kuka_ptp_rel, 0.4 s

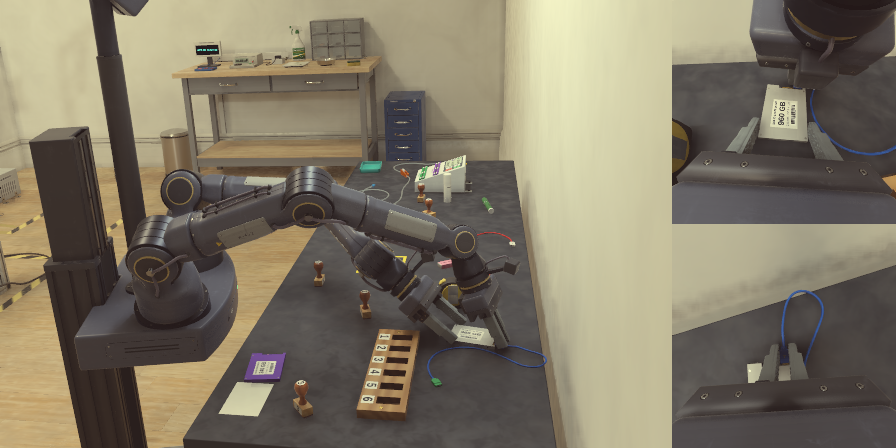R joints 7 67 6 48 133 -47 45, 739 -288 18, 37 -19 -91, -45 -89 0, 13. L joints -8 97 60 60 45 -47 66, 658 -223 17, 70 -35 -62, -45 -89 0, 69. Torso joints 482. Base. Camera 374 -1546 733, 3 94 -33, 100 -5 -6

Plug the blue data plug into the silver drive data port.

R: PTP_REL {A1 -0.27, A2 -1.05, A3 -0.37, A4 2.28, A5 -0.42, A6 0.82, A7 1.28}
R: GRIP(0.0)
L: PTP_REL {A1 -0.42, A2 0.30, A3 0.00, A4 -1.11, A5 0.34, A6 0.47, A7 -0.52}
L: GRIP(58.9)
